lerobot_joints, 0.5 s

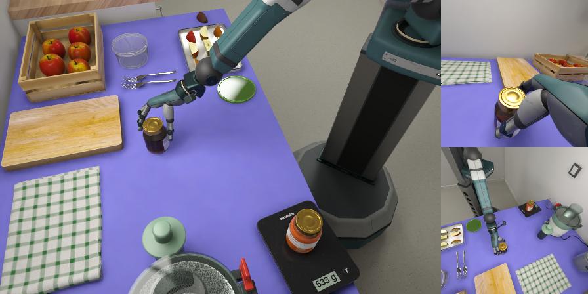R joints 47 67 72 -8 44, 603 -534 67, 53 4 -85, 16 -99 5, 79, tips 15 1 126, 21 94 127, 4 96 126. Torso joints 704. Camera 1047 -41 809, -52 -32 -79, -52 86 -1
{"j1.pos": 47.1, "j2.pos": 66.5, "j3.pos": 71.6, "j4.pos": -8.1, "j5.pos": 43.9, "grip.pos": 82, "thumb_x.pos": 15.5, "thumb_y.pos": 0.9, "thumb_z.pos": 126.3, "index_x.pos": 20.9, "index_y.pos": 93.7, "index_z.pos": 126.8, "middle_x.pos": 4.2, "middle_y.pos": 96.4, "middle_z.pos": 125.5, "t1.pos": 703.7}

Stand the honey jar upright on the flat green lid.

{"j1.pos": 47.1, "j2.pos": 66.5, "j3.pos": 71.6, "j4.pos": -8.1, "j5.pos": 43.9, "grip.pos": 66, "thumb_x.pos": 15.0, "thumb_y.pos": 7.3, "thumb_z.pos": 124.6, "index_x.pos": 20.9, "index_y.pos": 85.2, "index_z.pos": 125.6, "middle_x.pos": 4.2, "middle_y.pos": 87.2, "middle_z.pos": 125.5, "t1.pos": 703.7}
